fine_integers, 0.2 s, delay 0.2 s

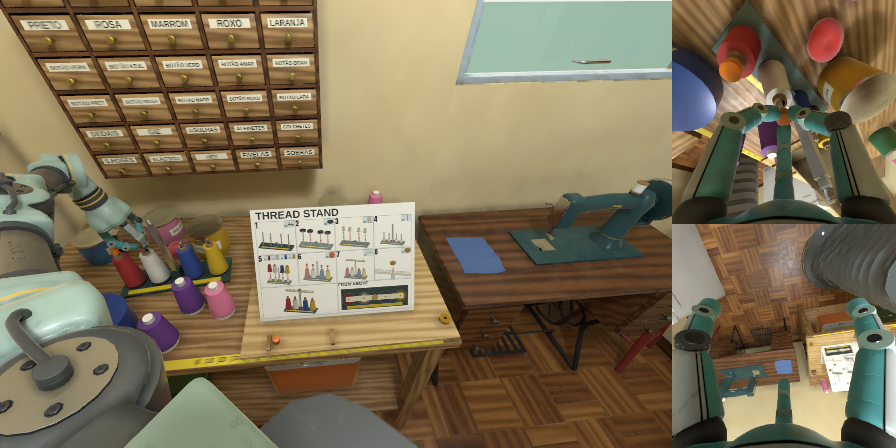R 336 -338 1405, 0 0 -100, 0 100 0, 142, tips 0 -82 147, 71 41 147, -71 41 147. L 242 804 1005, 19 -10 -98, 80 59 10, 11, tips 0 13 145, 11 -7 145, -13 -8 145. Base. Camera 93 49 1537, 63 43 -65, 57 -82 0
33619,-33763,140481,-8,-31385,7,14210,0,-8185,14667,7072,4082,14673,-7073,4082,14673,24162,80409,100476,13274,26082,1,1148,0,1305,14537,1114,-657,14506,-1319,-764,14525,0,0,0

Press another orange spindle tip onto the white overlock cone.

33662,-33611,140502,-5,-31382,24,14210,0,-8180,14669,7068,4079,14675,-7068,4079,14675,24238,80461,100540,13316,26093,-23,0,-50,-413,13548,-1100,535,13007,1197,678,12727,-2,-2,-1
